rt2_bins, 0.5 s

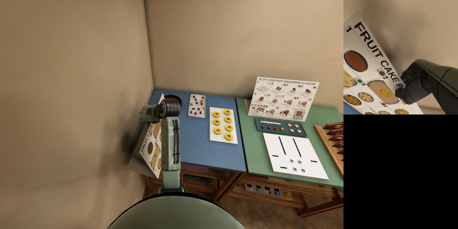R 636 142 276, 46 -11 -88, 16 99 -4, 0, tips 20 46 148, 29 61 150, 6 64 150, -15 68 144. Base. Camera 107 5 925, 67 5 -74, 7 -100 0

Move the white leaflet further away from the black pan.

0 135 172 110 106 132 127 255 128 128 128 128 128 128 128 128 128 128 128 128 128 128 128
